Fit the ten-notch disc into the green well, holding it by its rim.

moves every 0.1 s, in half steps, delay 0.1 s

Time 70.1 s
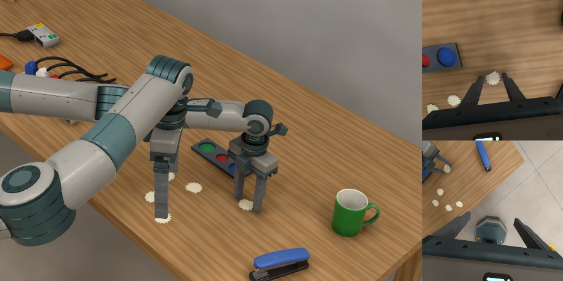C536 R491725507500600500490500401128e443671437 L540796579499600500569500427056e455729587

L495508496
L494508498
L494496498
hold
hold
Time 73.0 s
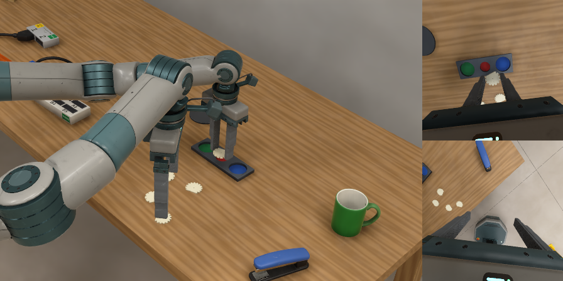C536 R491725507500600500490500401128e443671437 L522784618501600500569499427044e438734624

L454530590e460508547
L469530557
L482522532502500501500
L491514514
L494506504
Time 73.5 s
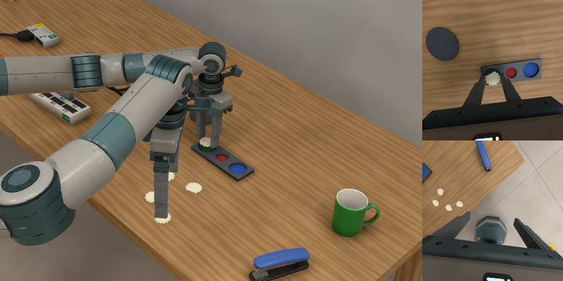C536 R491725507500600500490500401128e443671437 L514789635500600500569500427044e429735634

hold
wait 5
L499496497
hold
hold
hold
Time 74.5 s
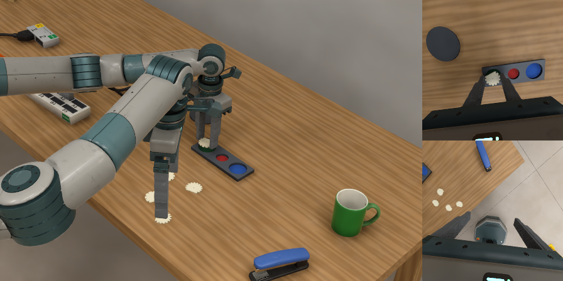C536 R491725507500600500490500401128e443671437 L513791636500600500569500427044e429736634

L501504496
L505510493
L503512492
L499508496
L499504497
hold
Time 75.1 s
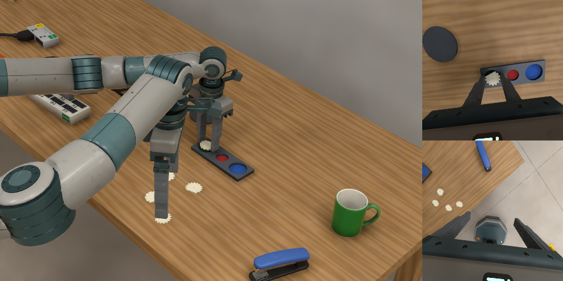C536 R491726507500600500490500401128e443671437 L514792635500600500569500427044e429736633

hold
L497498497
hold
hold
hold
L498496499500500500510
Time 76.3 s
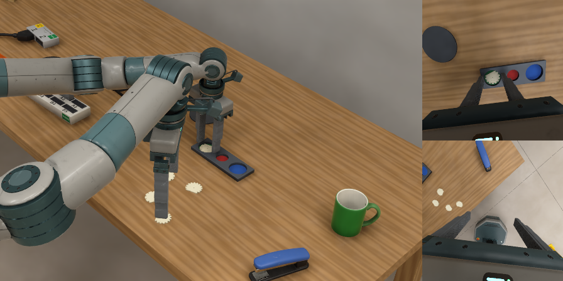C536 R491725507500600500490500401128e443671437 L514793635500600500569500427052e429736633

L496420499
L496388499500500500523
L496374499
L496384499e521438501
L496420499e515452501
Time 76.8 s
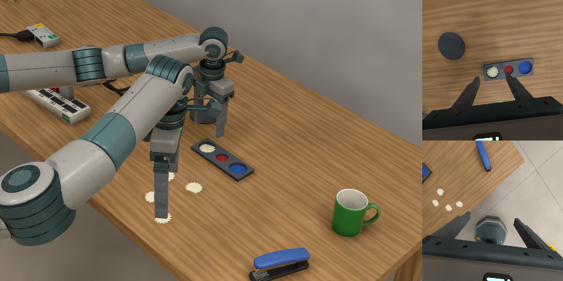C536 R491725507500600500490500401128e443671437 L514775635500600500569500427075e431730634

L498456499
hold
L498492499
hold
hold
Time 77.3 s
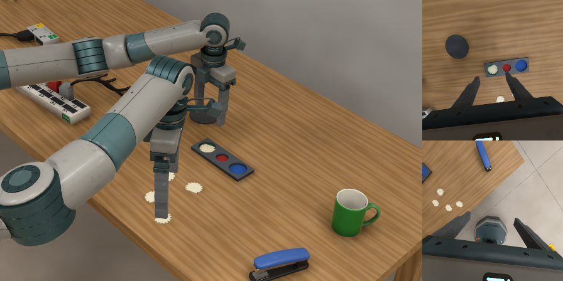C536 R491726507500600500490500401128e443671437 L514768635500600500569500427075e432724635

hold
hold
hold
hold
hold
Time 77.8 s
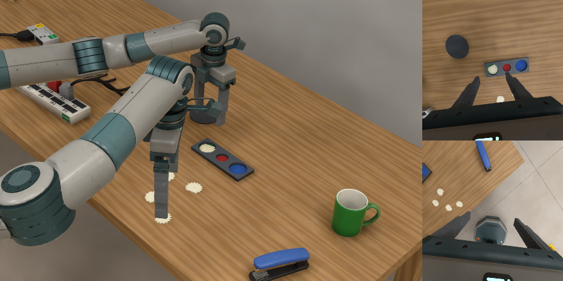C536 R491725507500600500490500401128e443671437 L514768635500600500569500427075e432724635

hold
hold
hold
hold
hold
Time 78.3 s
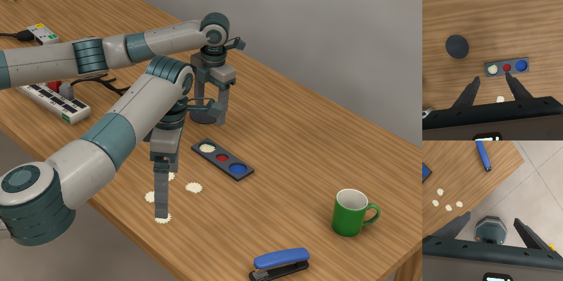C536 R491725507500600500490500401128e443671437 L514768635500600500569500427075e432724635

done
